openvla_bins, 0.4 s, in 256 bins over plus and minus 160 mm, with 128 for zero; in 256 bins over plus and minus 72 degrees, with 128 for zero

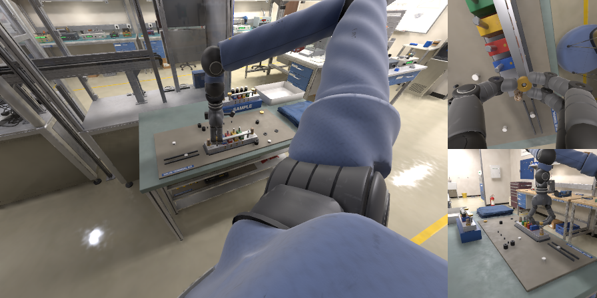R -35 -50 773, 0 72 69, 4 69 -72, 15, tips 0 -19 158, 15 19 160, -15 18 160. Base. Head -48 44. Camera 586, 0 -72 -70

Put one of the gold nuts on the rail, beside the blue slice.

128 128 128 128 129 129 31 128 123 129 128 132 129 128 133 129 128 128 128 128 128
